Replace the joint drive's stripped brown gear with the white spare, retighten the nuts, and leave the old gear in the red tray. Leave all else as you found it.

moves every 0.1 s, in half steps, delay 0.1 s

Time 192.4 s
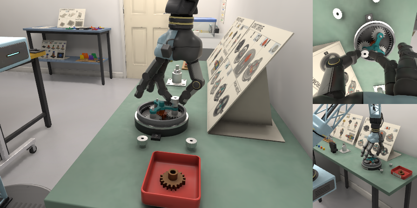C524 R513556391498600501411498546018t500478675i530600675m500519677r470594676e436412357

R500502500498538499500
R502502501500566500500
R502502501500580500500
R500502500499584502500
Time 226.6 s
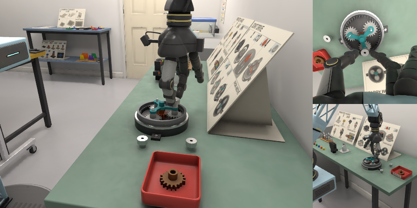C524 R513554391500600500534500594032t500471676i530624657m500526678r470625657e434404379

R500502500500418500500
R500504500500418500500
R499504502500418500500
R501502503500418500500
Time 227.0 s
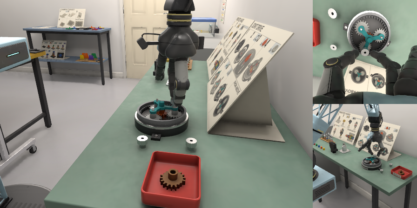C524 R513555391500600500473500596032t500471676i530624657m500526678r470625657e434406371

R501502503500416500500e491510444
R501504503502416501500
R500508504502418501500
R499512502500424500500
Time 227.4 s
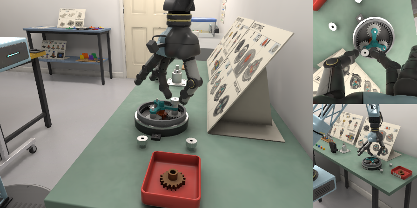C524 R513555391500600500422500562032t500471676i530624657m500526678r470625657e434409362

R499512502501452498500
R501506503
R501502503500498500500
hold
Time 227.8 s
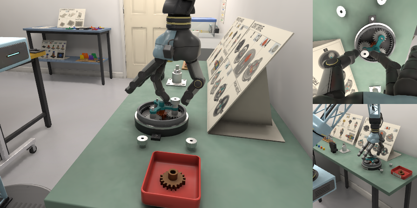C524 R513556391500600500407500537032t500471676i530624657m500526678r470625657e435411359

hold
R501504503500502500500t500501500m500498500
R501504503500504500500t500505500m500495500
R501502503500504500500
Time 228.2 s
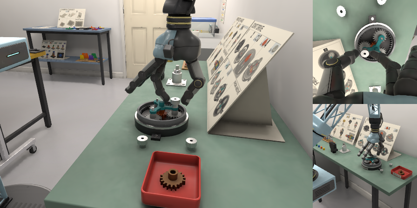C524 R513556391500600500407500537030t500472676i530624657m500525678r470625657e435411359

R499502502500510500500m500495500
R499502502500538500500t500504500m500496500
R501504503499566502500t500510497i500498502m500484494r500498502
R501502503499580502500t500524489i500493506m500463481r500493506
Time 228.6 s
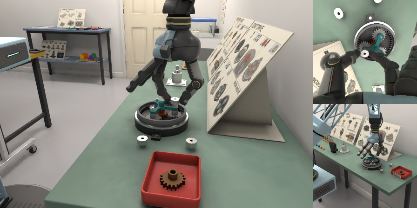C524 R513556391500600501416500555023t500475676i530624657m500522679r470625657e435409363

R501504503500580500500t500534482m500450468
R500502500498580499500t500530485i500492506m500456473r500493506
R500500500499580502500i500492506m500456475r500492506
R499502502499582502500t500529486i500492506m500457475r500492506
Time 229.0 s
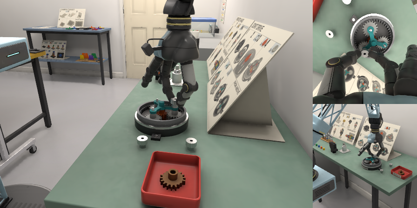C524 R513556391500600500455500589018t500478675i530618663m500519677r470618663e435407369

R499502502500582500500t500529487i500492505r500492506
R499502502497580501500t500528487i500492505m500457476r500492505
R501502503497580501500i500492505
R501502503497580501500i500492505r500498501
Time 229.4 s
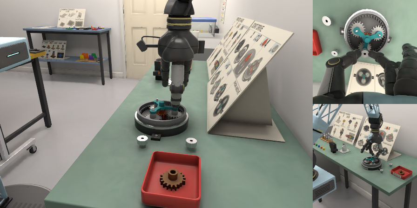C524 R513556391500600500514500599018t500478675i530608670m500519677r470609669e435405378

R499502502500580500500i500493504m500458476r500496502
R501502503500580500500i500496502r500495503
R501502503499580502500
R501502503497580501500i500498501r500496502
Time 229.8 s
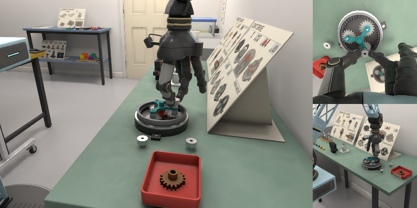C524 R513556391500600501573499569018t500478675i530599675m500519677r470602673e435404387

R501502503497580501500
R501502503499580502500
R501502503499580502500i500498500r500498501
R500502504497580501500
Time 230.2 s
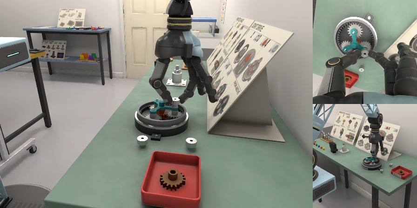C524 R513556391500600501599500516018t500478675i530598675m500519677r470599675e435404395

R500502504497580501500
R500504504500580500500i500498501
R501504503500582500500
R501502503499582502500
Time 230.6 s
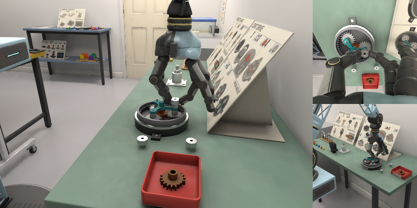C524 R513556391500600500590500457018t500478675i530596676m500519677r470598675e435404403

R500504504499580502500
R500504504499580502500
R500504504499580502500
R500504504499580502500
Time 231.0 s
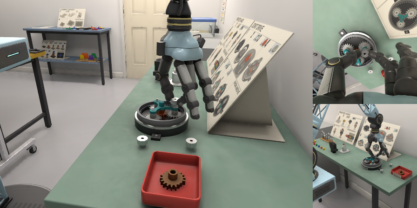C524 R513556391500600500550500413018t500478675i530594676m500519677r470598675e435405411

R500504504498580499500
R500504504498580499500
R500504504500580500500
R501504503499580502500
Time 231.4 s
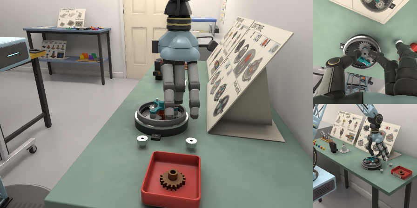C524 R513556391501600500500500400018t500478675i530594676m500519677r470598675e435406417

R501504503499582502500
R501504503500582500500
R501504503500580500500
R501504503500580500500
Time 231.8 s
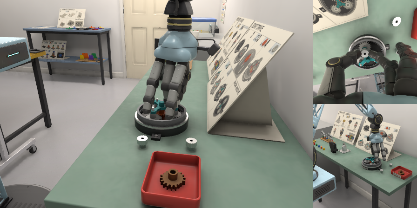C524 R513556391500600500443500418018t500478675i530594676m500519677r470598675e435409425

R500504504498576499500
R498504503500548500500
R499504502500518500500
hold
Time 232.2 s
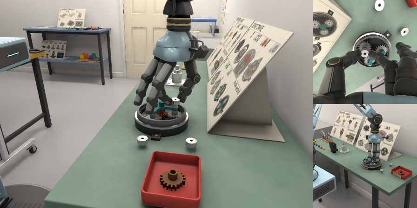C524 R513556391500600500411500455018t500478675i530594676m500520677r470598675e435411432

hold
hold
hold
R501504503500522500500
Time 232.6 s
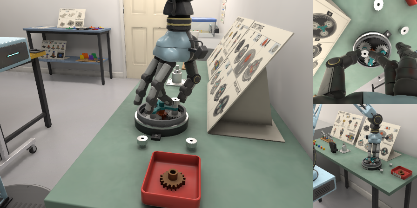C524 R513556391500600500411500455018t500478675i530594676m500519677r470598675e435411432

R501504503500538500500
R499504502500530500500
hold
hold
